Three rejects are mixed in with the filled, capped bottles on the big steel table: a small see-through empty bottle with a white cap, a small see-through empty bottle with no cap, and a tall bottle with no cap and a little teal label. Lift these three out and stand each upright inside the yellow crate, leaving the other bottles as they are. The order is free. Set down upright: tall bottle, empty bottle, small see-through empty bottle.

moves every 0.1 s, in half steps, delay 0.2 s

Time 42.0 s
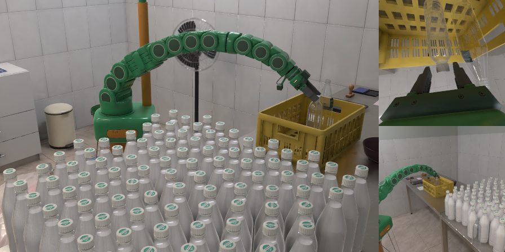C522 R632634656570565470539500592054e523581701

R439436497
R424438491
R416436482500502500500
R411448473
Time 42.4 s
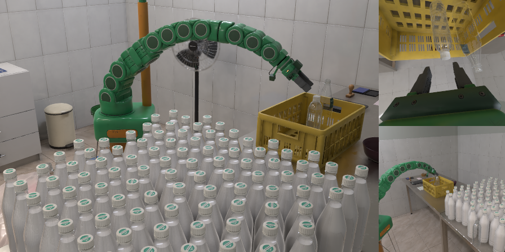C522 R621621656571564470539500592054e515569703

R406454464500506502500
R403464460500508502500e423446485
R404472456500510502500e425456483
R404478452500512502500
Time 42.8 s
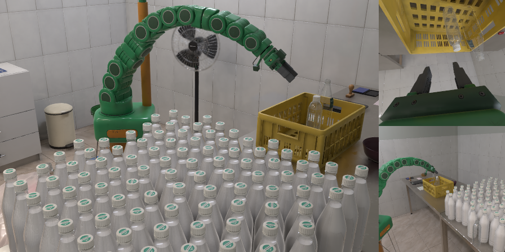C522 R602610650570564468542500591054e499554703

R403482446500514502500
R400488442500516502500
R402486442500516500500
R402492442500516500500
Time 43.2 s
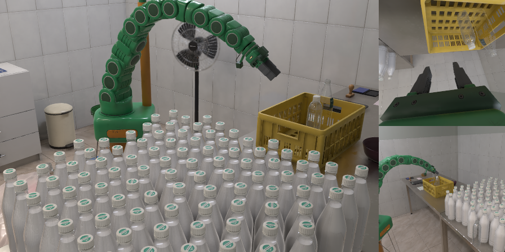C522 R581606640567565463549500587054e483545699

R402494440500516502500
R402492440500516502500
R404498440500516502500
R404500440500516502500
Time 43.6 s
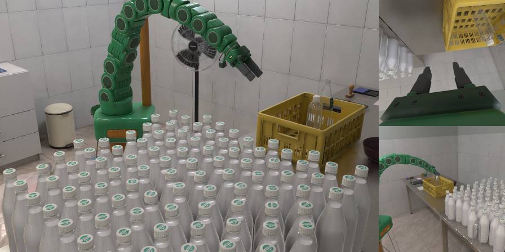C522 R560604628562564455559500581054e469540697

R404498440500514500500
R404496438500516500500
R404500438500516502500
R406504439498516502500
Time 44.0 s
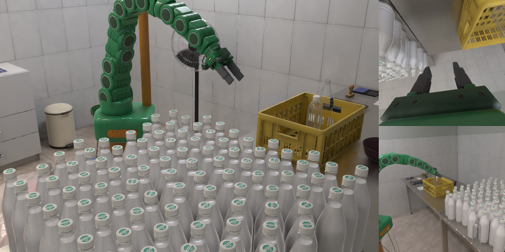C522 R539604615557564449567499574054e456537693

R406504439498516500500
R404504440500516500500
R404504440500514502500
R404504440500516502500
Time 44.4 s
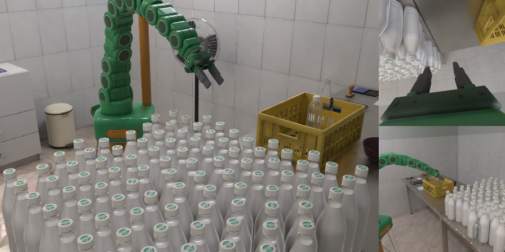C522 R519604603551564443575500566054e445536689

R406502439500516500500
R406502439500516500500
R406504439500516502500
R406504439500516502500
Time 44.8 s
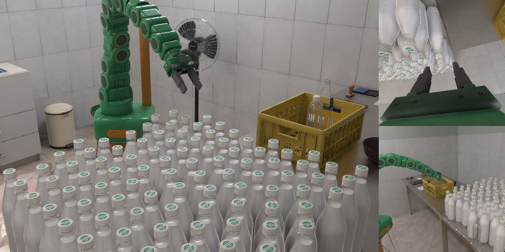C522 R500605591545564438581500559054e435536684

R404504440500516500500
R404504440500516500500
R404506440498514502500
R406506439498514502500
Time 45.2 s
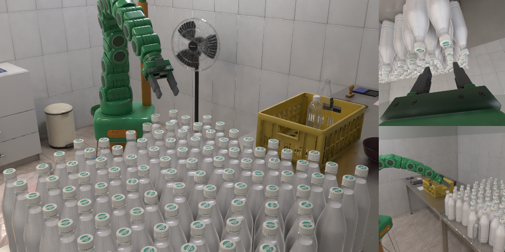C522 R477606577537565433588499548054e425537678

R406506441500516500500
R406506441500516500500
R404504441498516500500
R404502440498516500500
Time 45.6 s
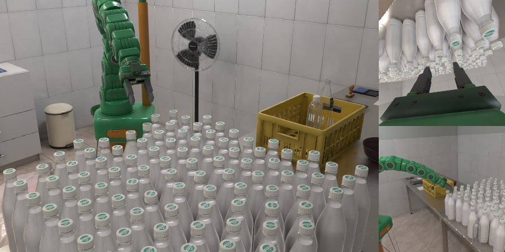C522 R457608564530565430592500539054e416540671

R406502439500514500500
R406506441500512500500
R406506441498508502500
R406502441498506502500
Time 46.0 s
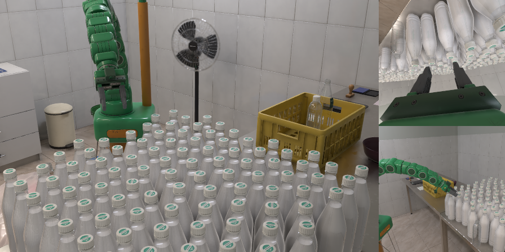C522 R439608553523565427595499530054e407543663

R408504441
R408506441
R409508443500502500500
R413502442
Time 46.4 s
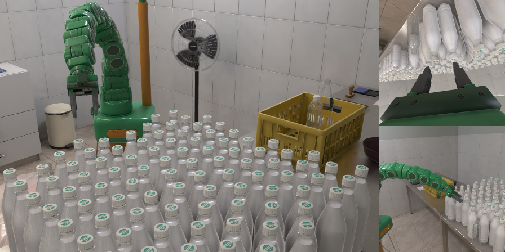C522 R416610539520565427596500526054e396550654

R424506451
R437502459
R457502470
R473500480
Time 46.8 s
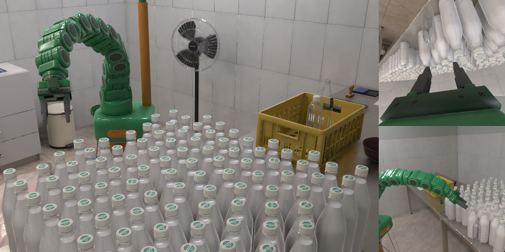C522 R398610528520565427597499526054e388559645

R489500492
hold
hold
hold
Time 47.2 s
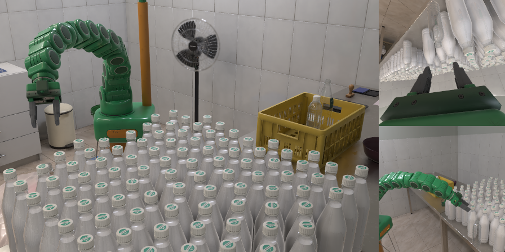C522 R393611524520565427597499526054e387564641

R501510492500500500497
R503524481
R505544469
R506558461498500500497
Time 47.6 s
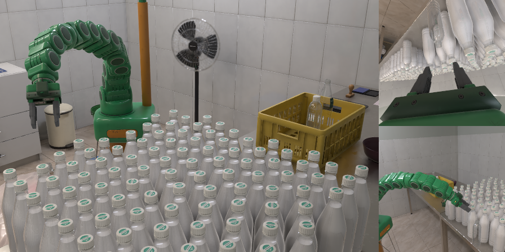C522 R394612523520565427597500526051e388565640

R509568454
R511574452500500500497
R510564460e526568458
R508550471498500500497
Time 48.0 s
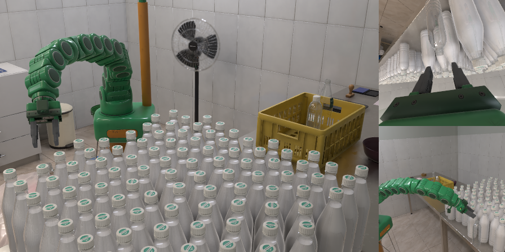C522 R395626514520565427597500526045e391576631

R505532479
R502524486500502500497
R501514492
hold
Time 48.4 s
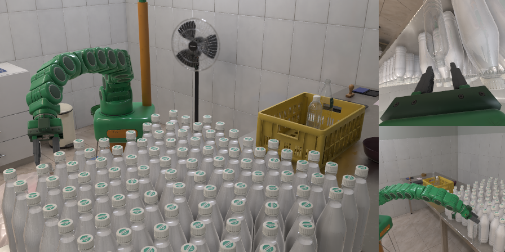C522 R397635508520564426597500526042e395588624

hold
R502498502500500500497
hold
R500500500500500500497
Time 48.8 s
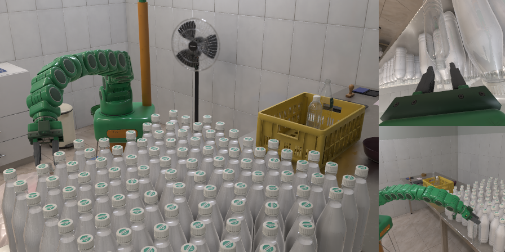C522 R397636507519565426597500525036e396590623

hold
R500500500500500500497
hold
R500498500500500500497
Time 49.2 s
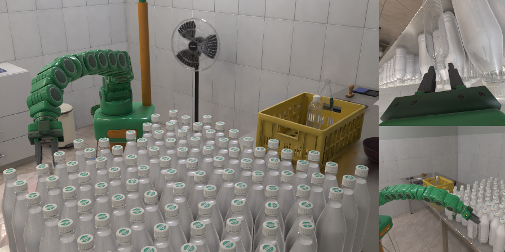C522 R397637507519565426597500525033e396590623

hold
R498500500500500500497
hold
R500500500
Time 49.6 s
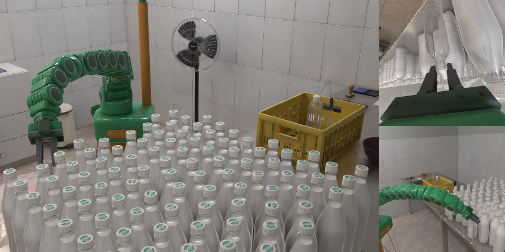C522 R397636507519565426597500525026e396589623

hold
hold
hold
R500486500
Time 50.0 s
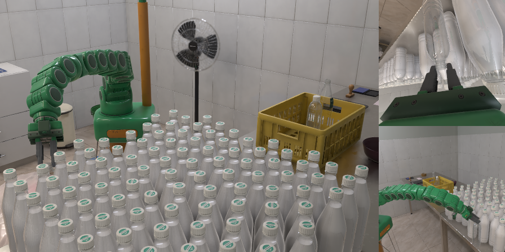C522 R397636507519565426597500525026e396590623

R500472502
R497456505
R495450507
R495454507
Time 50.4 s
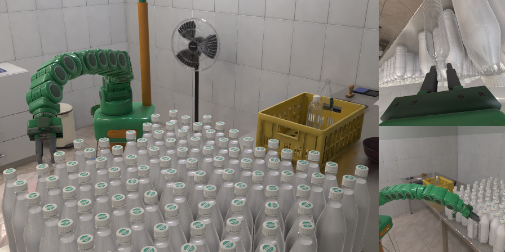C522 R397633507519565426597500525026e396588623

R496466503
R498482500
hold
hold
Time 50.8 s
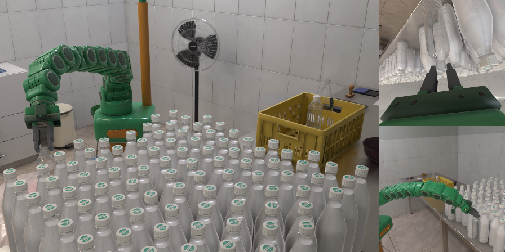C522 R395624508519565426597500525026e395584624

R498496514
R498492529e493470531
R498486541e494466543
R499486547e489462550
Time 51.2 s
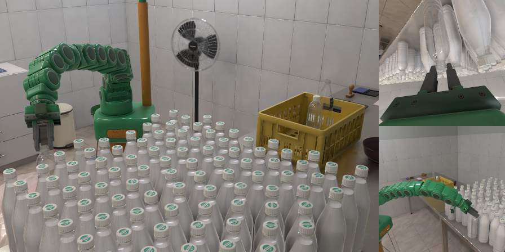C522 R395623510519565426597500525026e395583625

R501486550
R502482552
R508484553
R508484555
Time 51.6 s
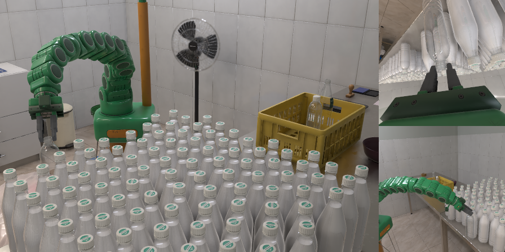C522 R396621520520564426597500525026e392574636

R511480557
R520478568502496500500
R530472576
R541474583502494500500
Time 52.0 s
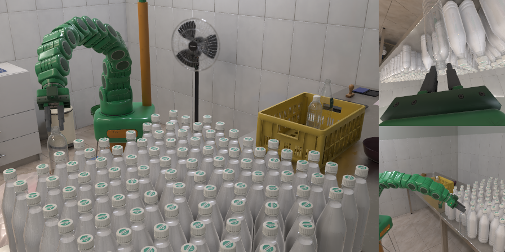C522 R398618531519564426597500525026e385563647

R551468585500492500500
R561468586502490500500
R569466583502488500500
R574466578502488498500
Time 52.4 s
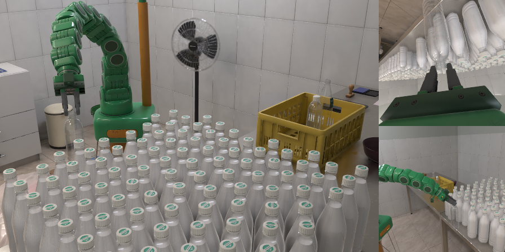C522 R408610551522564426595501530026e381551662

R580468575502486498500
R584470572502486500500
R586468572502486500500
R587470570502486500500
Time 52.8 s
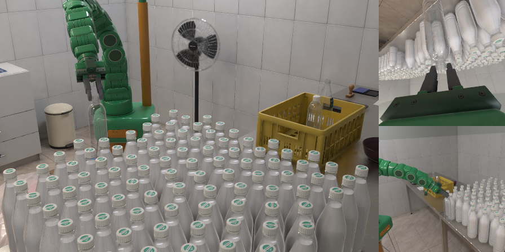C522 R424603568529564429593501538026e385541675

R589470566502486498500
R591470565502488498500
R593470565502488500500
R594472561502486500500
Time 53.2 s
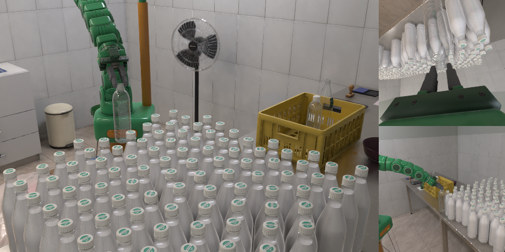C522 R443597583535564432589501546026e392534686

R596470559502486500500
R600470558502486498500
R599468554500486498500
R601470552500486498500
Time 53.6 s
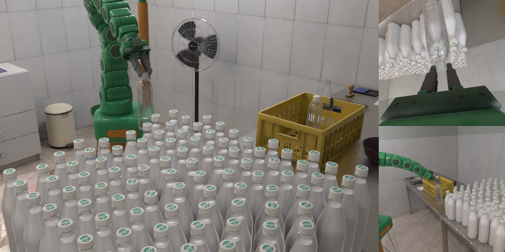C522 R460592594540565435585501553026e402529694

R603472551500488500500
R604474549500488500500
R604476549500486498500
R604478549502486498500
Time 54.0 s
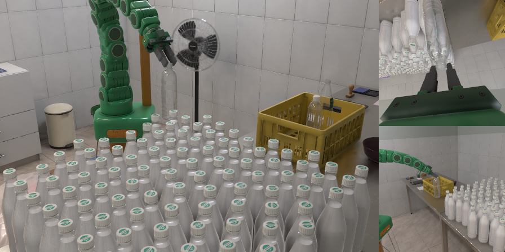C522 R484585607546565439579501561026e413525700

R606480547502486500500
R608482545500486500500
R607480543500486498500
R607484543500488498500e559504499
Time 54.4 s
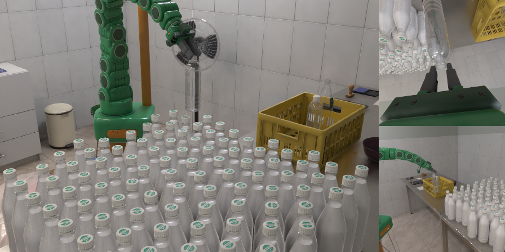C522 R503582616551565444574501567026e425524704

R609488542500488498500e563506499
R609490540500486498500
R607488539500486498500
R609492538500488500500
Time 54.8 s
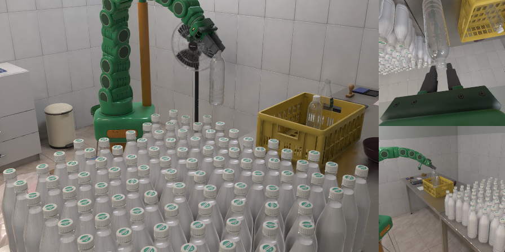C522 R529578626556565449567500574026e439524705

R611496536500488500500
R608498534500486498500
R608500534500486498500
R610506532500488498500
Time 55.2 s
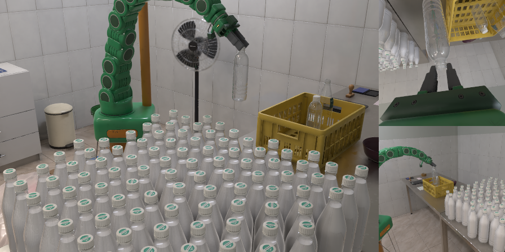C522 R552576634560565454560501580026e455527705

R610510530500488498500
R607516525500490498500
R606526523500492498500
R603536515500494498500
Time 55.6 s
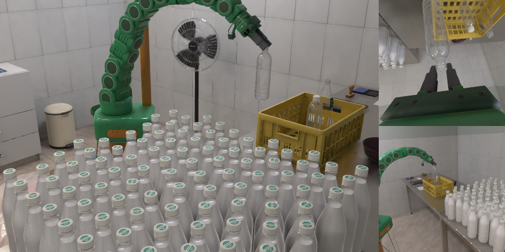C522 R573577640564565459553500585026e473532704

R600550507500494498500
R591564499
R577574488
R566588480
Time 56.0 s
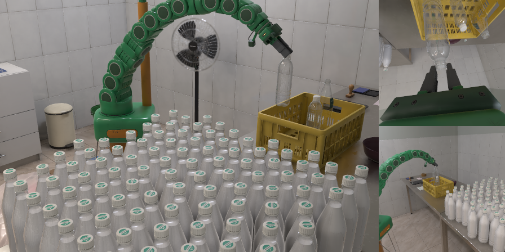C522 R598587643566566463549500587026e492544702

R551594474
R538602470
R530598471
R521588477
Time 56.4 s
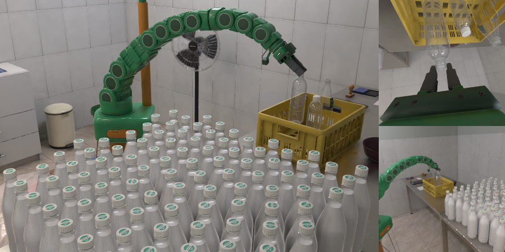C522 R611606640566565463548500587026e506559697

R512576484
R504556489
R501542496
R500532498
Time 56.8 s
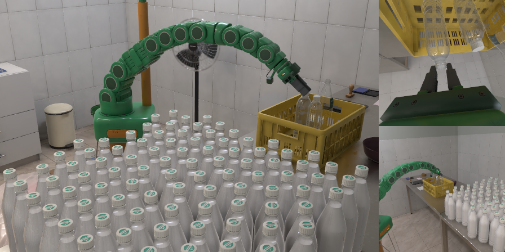C522 R615624635567565463548500587026e512570693

R502528498
R500526498
R500524500
R498518500
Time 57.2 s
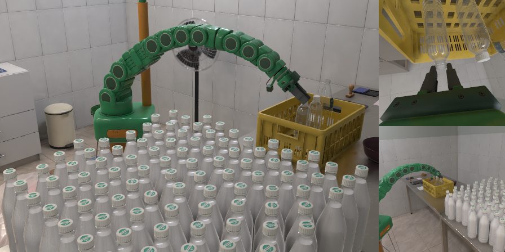C522 R616631635567565463548500587026e513574692

hold
hold
hold
R500506500500500502528
